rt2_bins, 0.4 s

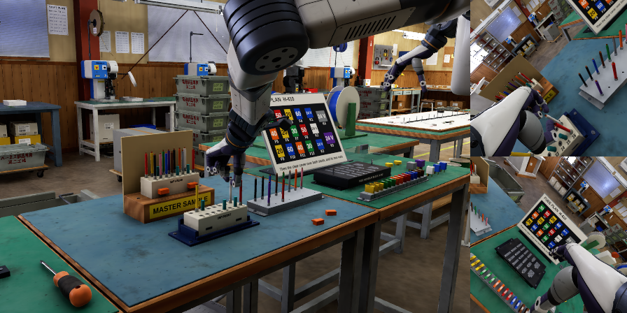R 356 -471 322, 0 0 -100, 100 0 0, 96, tips 15 -12 123, 21 106 124, 4 106 125, -13 107 122, -28 104 102. L 574 171 96, 9 -4 -100, -90 43 -10, 7, tips 18 -31 106, 18 -63 108, 6 -44 73, -10 -41 63, -22 -40 57. Base. Camera -24 963 372, 58 -79 -20, -80 -59 2

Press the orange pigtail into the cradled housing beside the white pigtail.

0 128 128 128 128 128 128 0 128 128 128 128 128 128 128 128 128 128 128 128 128 128 128 127 127 134 128 128 128 238 128 128 128 128 128 128 128 128 129 128 129 129 129 128 129 128 128 128
